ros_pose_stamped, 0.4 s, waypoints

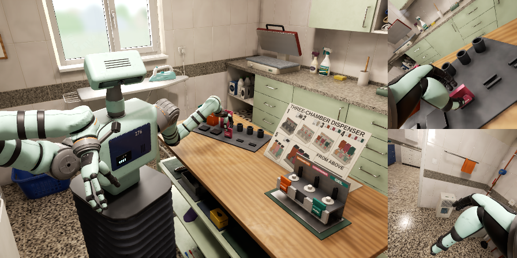R 349 -261 339, 43 20 -88, 59 -80 11, 81, tips 13 -10 103, 18 89 104, 3 90 105. L 65 702 69, 17 0 -98, 0 -100 0, 27, tips 13 -20 104, 18 -59 105, 3 -60 105. Base. Camera 853 -536 760, -59 69 -43, 77 64 -3
right_pose: {position: {x: 0.3489, y: -0.2607, z: 0.3391}, orientation: {x: -0.918, y: -0.314, z: -0.242, w: 0.024}}
right_gripper: {position: 0.0806}
right_thumb: {thumb_x: 0.0126, thumb_y: -0.0103, thumb_z: 0.1033}
right_index: {index_x: 0.0178, index_y: 0.0890, index_z: 0.1043}
right_middle: {middle_x: 0.0034, middle_y: 0.0896, middle_z: 0.1053}
left_pose: {position: {x: 0.0652, y: 0.7021, z: 0.0689}, orientation: {x: 0.996, y: 0.001, z: 0.088, w: 0.002}}
left_gripper: {position: 0.0273}
left_thumb: {thumb_x: 0.0128, thumb_y: -0.0196, thumb_z: 0.1042}
left_index: {index_x: 0.0176, index_y: -0.0593, index_z: 0.1052}
left_middle: {middle_x: 0.0033, middle_y: -0.0596, middle_z: 0.1052}
base: {forward: 0.0000, left: 0.0000, turn_left: 0.000}

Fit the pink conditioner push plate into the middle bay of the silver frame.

right_pose: {position: {x: 0.3488, y: -0.2608, z: 0.3391}, orientation: {x: -0.918, y: -0.313, z: -0.242, w: 0.024}}
left_pose: {position: {x: 0.0654, y: 0.7019, z: 0.0680}, orientation: {x: 0.996, y: 0.002, z: 0.088, w: 0.001}}
left_gripper: {position: 0.0180}
left_thumb: {thumb_x: 0.0128, thumb_y: -0.0246, thumb_z: 0.1052}
left_index: {index_x: 0.0186, index_y: -0.0553, index_z: 0.1062}
left_middle: {middle_x: 0.0033, middle_y: -0.0556, middle_z: 0.1062}
base: {forward: 0.0001, left: -0.0001, turn_left: 0.000}
